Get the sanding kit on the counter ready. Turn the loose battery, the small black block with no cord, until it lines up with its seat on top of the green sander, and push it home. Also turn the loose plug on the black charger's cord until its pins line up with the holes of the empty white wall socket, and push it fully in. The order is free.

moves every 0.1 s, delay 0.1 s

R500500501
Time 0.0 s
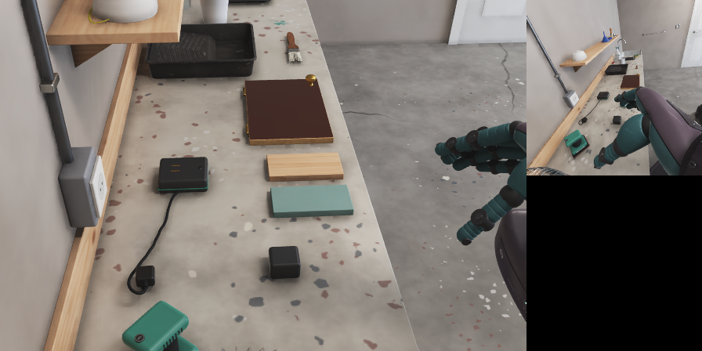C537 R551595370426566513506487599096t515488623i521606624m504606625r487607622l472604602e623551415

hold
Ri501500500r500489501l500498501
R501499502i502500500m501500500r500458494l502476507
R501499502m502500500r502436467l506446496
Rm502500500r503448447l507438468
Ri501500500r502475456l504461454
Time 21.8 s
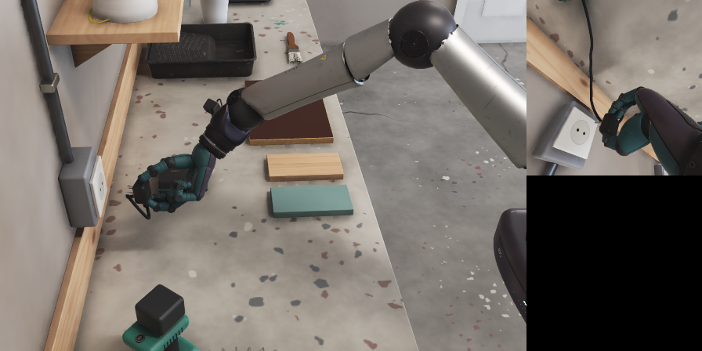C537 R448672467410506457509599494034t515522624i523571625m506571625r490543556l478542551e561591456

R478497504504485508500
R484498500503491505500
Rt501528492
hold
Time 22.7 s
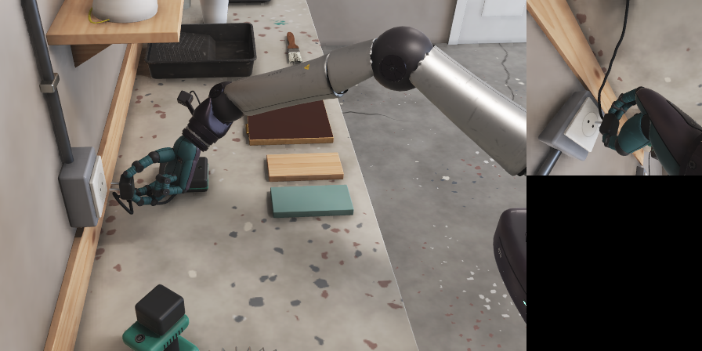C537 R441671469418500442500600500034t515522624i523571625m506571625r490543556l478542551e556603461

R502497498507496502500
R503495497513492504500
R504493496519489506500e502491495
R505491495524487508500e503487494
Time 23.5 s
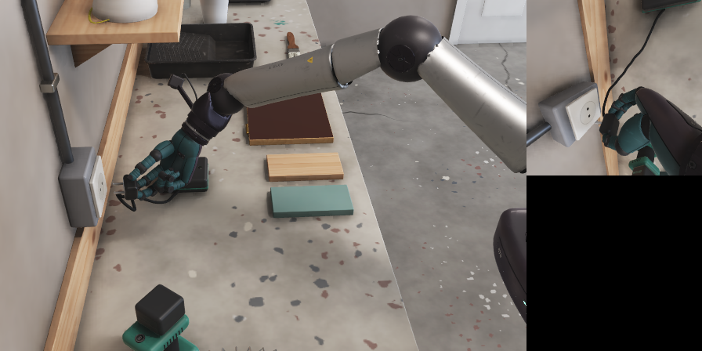C537 R443668466431516429485592535034t515522624i523571625m506571625r490543556l478542551e557598458

R505491493525486508500
R504492495520489506500
R504494497515492504500
R503496498509495503500
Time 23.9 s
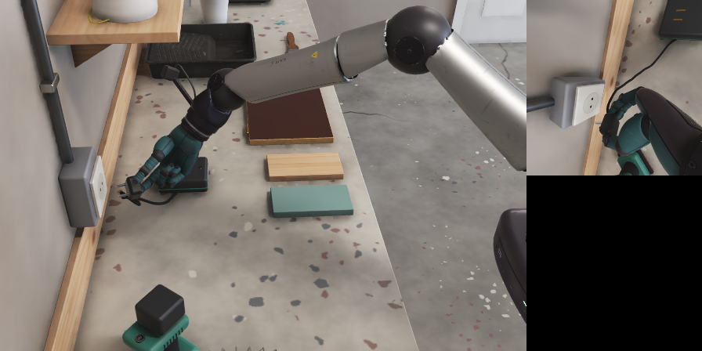C537 R444666464440530426472579555034t515522624i523571625m506571625r490543556l478542551e559593454

hold
hold
R501498500
hold
hold
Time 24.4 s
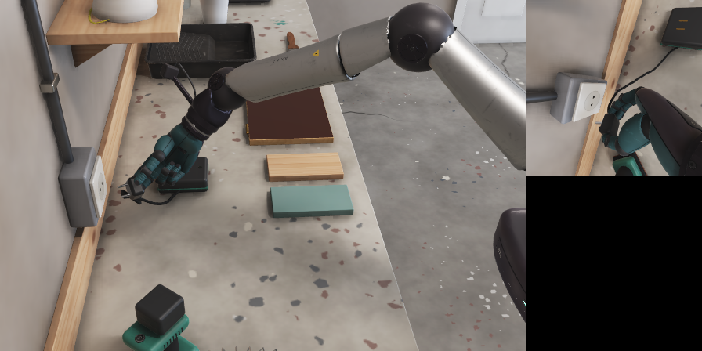C537 R445666464442533426469575558034t515522624i523571625m506571625r490543556l478542551e559591454

R501500500497502499500
R500501501493504497500
R499503503486508495500
R498505504481511493500
R498507506476514491500
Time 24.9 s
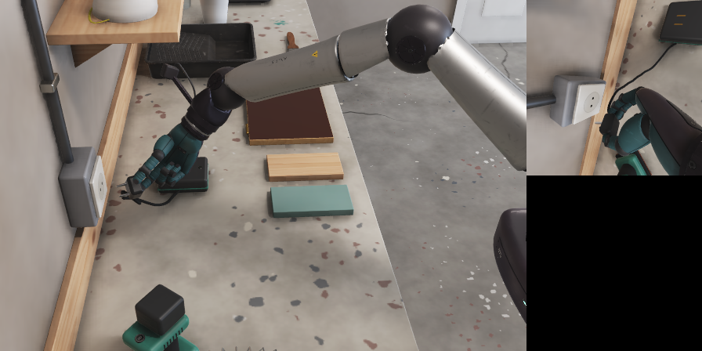C537 R444666464440530426473580554034t514522624i523571625m506571625r490543556l478542551e559592454

R498507506474515490500
R498507506472516490500
R498507506472516490500
R497507506473516490500e496519512
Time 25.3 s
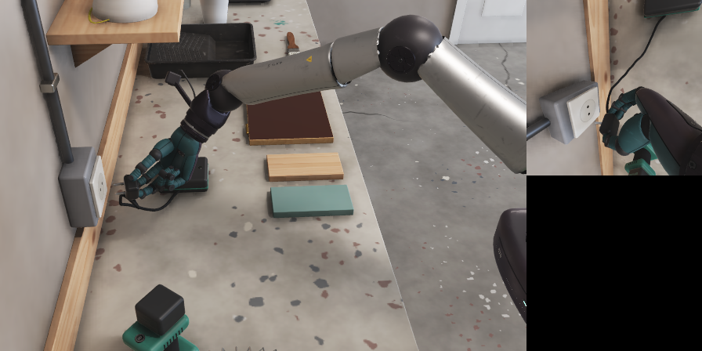C537 R443668466431516430489594533034t514522624i523571625m506571625r490543556l478542551e557597456

R497506505475515490500e496518511
R494505503481511492500
R492502501487507495500
R493501500493504498500
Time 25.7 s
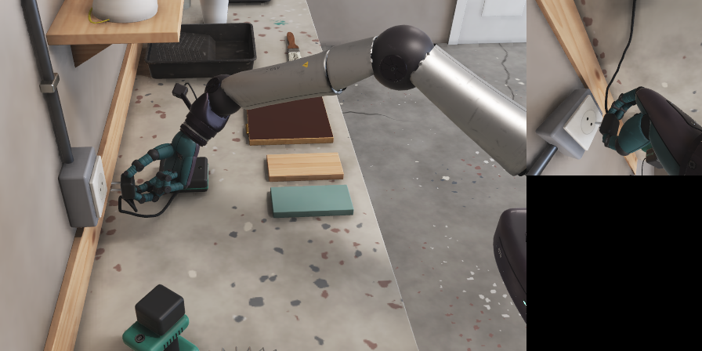C537 R441670468421506439502600506034t514522624i523571625m506571625r490543556l478542551e556603460

hold
hold
hold
hold
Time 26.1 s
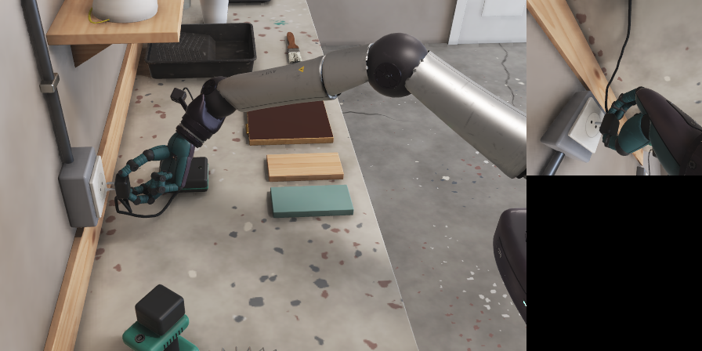C537 R439671469419503442504600500034t514522624i523571625m506571625r490543556l478542551e554606460

R498499500501501499500t502531489i498483495m500485495
R496499500501502499500t502532489
R493499499501502499500m500484495
R492499499
R490499498
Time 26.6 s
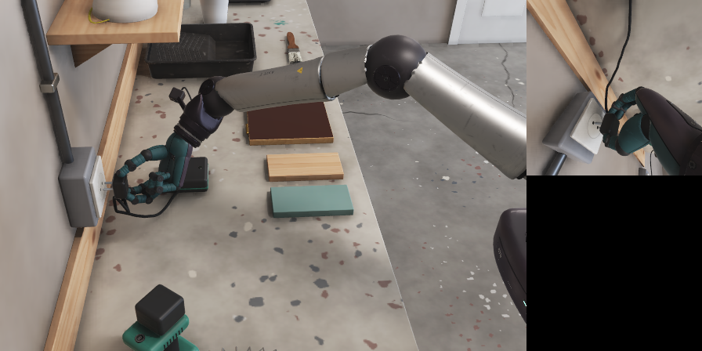C537 R437671469418505443505600500034t514522624i523571625m506572625r490543556l478542551e554606459

R489499498
R487499497
R485498496t505533489i499481495m499482494
R483499495
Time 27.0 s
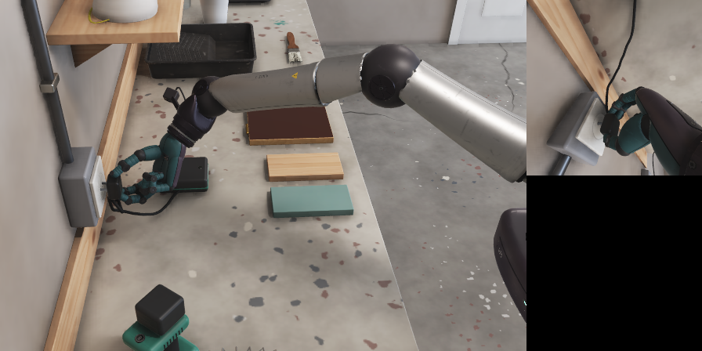C537 R434671469418505443506600501034t513522624i523571625m506572625r490543556l478542551e552610458

R484499495
R485499495
R487498495
R491498495
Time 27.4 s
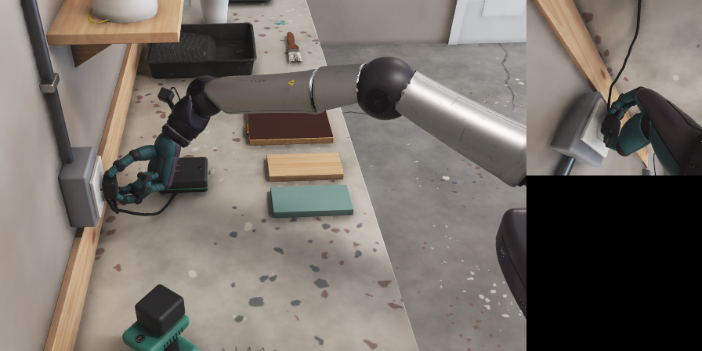C537 R432671469418505443506600500034t512522624i523570625m505571625r490543556l478542551e550616458

R496498496
R499498497
R501498498
R501498499
